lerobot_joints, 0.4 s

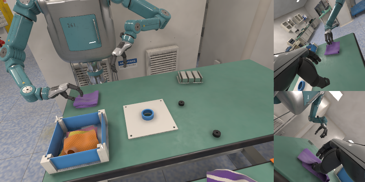R joints 34 32 -60 69 -41 57 68, 396 -59 33, -1 67 -74, -1 74 67, 27, tips 15 26 124, 21 67 125, 4 68 125. L joints 13 62 -31 136 51 -55 6, 345 186 142, 5 -7 -100, -65 75 -8, 62, tips 15 -8 124, 21 -85 125, 4 -86 125. Torso joints 366. Base. Camera 1102 175 503, -81 10 -57, 18 98 -8
{"right_j1.pos": 34.4, "right_j2.pos": 32.5, "right_j3.pos": -59.9, "right_j4.pos": 69.2, "right_j5.pos": -41.2, "right_j6.pos": 56.8, "right_j7.pos": 68.4, "right_grip.pos": 28, "right_thumb_x.pos": 15.2, "right_thumb_y.pos": 25.7, "right_thumb_z.pos": 124.3, "right_index_x.pos": 20.9, "right_index_y.pos": 67.1, "right_index_z.pos": 125.1, "right_middle_x.pos": 3.8, "right_middle_y.pos": 67.7, "right_middle_z.pos": 125.2, "left_j1.pos": 12.5, "left_j2.pos": 61.5, "left_j3.pos": -31.1, "left_j4.pos": 136.2, "left_j5.pos": 51.3, "left_j6.pos": -54.7, "left_j7.pos": 6.1, "left_grip.pos": 65, "left_thumb_x.pos": 14.8, "left_thumb_y.pos": -8.2, "left_thumb_z.pos": 124.1, "left_index_x.pos": 21.0, "left_index_y.pos": -85.4, "left_index_z.pos": 125.2, "left_middle_x.pos": 4.3, "left_middle_y.pos": -86.0, "left_middle_z.pos": 125.4, "t1.pos": 365.7, "forward.pos": 0.0, "left.pos": 0.0, "turn_left.pos": 0.0}

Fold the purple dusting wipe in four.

{"right_j1.pos": 34.4, "right_j2.pos": 33.8, "right_j3.pos": -59.6, "right_j4.pos": 70.4, "right_j5.pos": -40.8, "right_j6.pos": 57.0, "right_j7.pos": 68.8, "right_grip.pos": 28, "right_thumb_x.pos": 14.9, "right_thumb_y.pos": 25.4, "right_thumb_z.pos": 124.2, "right_index_x.pos": 21.0, "right_index_y.pos": 67.0, "right_index_z.pos": 125.1, "right_middle_x.pos": 3.8, "right_middle_y.pos": 67.6, "right_middle_z.pos": 125.3, "left_j1.pos": 12.6, "left_j2.pos": 61.5, "left_j3.pos": -31.1, "left_j4.pos": 136.2, "left_j5.pos": 51.3, "left_j6.pos": -54.7, "left_j7.pos": 6.1, "left_grip.pos": 65, "left_thumb_x.pos": 15.0, "left_thumb_y.pos": -8.5, "left_thumb_z.pos": 124.1, "left_index_x.pos": 21.0, "left_index_y.pos": -85.9, "left_index_z.pos": 125.2, "left_middle_x.pos": 4.4, "left_middle_y.pos": -85.9, "left_middle_z.pos": 125.5, "t1.pos": 365.7, "forward.pos": 0.0, "left.pos": 0.0, "turn_left.pos": 0.0}
